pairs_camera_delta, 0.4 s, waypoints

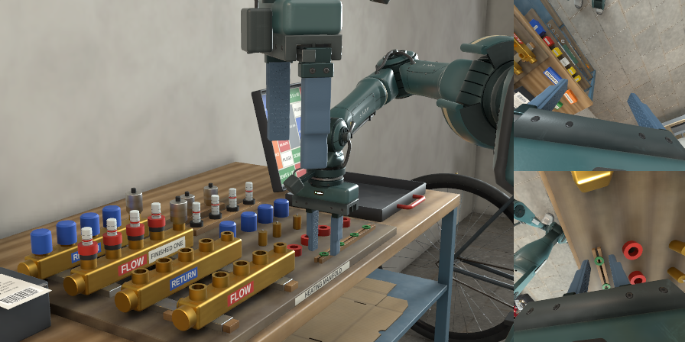R 123 137 1283, 0 97 24, -84 -13 53, 34. L 33 -28 617, 0 97 24, 20 23 -95, 110. Base. Camera 480, 0 -97 -24

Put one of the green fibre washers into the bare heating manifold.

R: position x=+0 y=+5 z=+1 rotation rx=+0.0 ry=+0.0 rz=+0.1 | L: position x=+0 y=+0 z=+0 | base forward=+0 left=+0 turn_left=+0.0
